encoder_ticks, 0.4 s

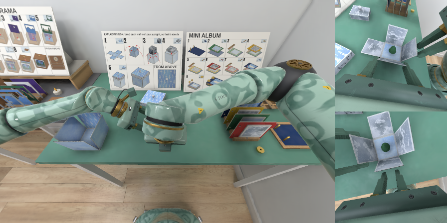R joints 104 10 -95 124 -142 113 80, 377 3 889, 26 -1 -97, -5 -100 0, 24. L joints 80 51 -80 114 -90 55 -56, 461 67 883, -1 -77 -64, -100 2 0, 66. Torso joints 231. Base. Head 0 49. Camera 192 0 1262, 66 0 -75, 0 -100 0
3232,2165,972,3462,430,3334,2958,24,2961,2631,1142,3348,1029,2671,1409,66,231,0,0,2048,2047,2601

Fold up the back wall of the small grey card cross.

3252,2180,1006,3429,484,3335,2901,30,2961,2631,1142,3347,1029,2671,1409,55,231,0,0,2048,2045,2601
